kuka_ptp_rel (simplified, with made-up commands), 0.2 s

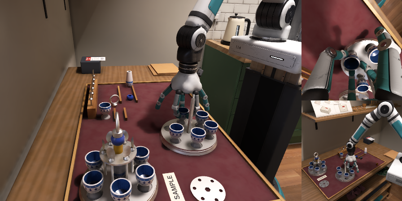R joints -10 36 112 1 32 -53, 534 87 71, -1 1 -100, 47 88 0, 40, tips 0 -28 147, 89 -29 145, 16 23 146, -17 23 146, -89 -29 145. Torso joints 741. Base. Camera 937 601 431, -42 -79 -45, -89 45 4

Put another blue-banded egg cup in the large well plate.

PTP_REL {A1 0.04, A2 -0.18, A3 -0.07, A4 -0.01, A5 0.24, A6 -0.03}
GRIP(40.3)
SET_thumb({thumb_x 0.0, thumb_y -0.6, thumb_z -0.7})
SET_index({index_x 1.9, index_y -1.0, index_z -0.9})
SET_middle({middle_x 0.4, middle_y -1.0, middle_z 0.2})
SET_ring({ring_x -0.4, ring_y -0.2, ring_z -0.8})
SET_little({little_x -1.9, little_y -0.9, little_z -0.9})
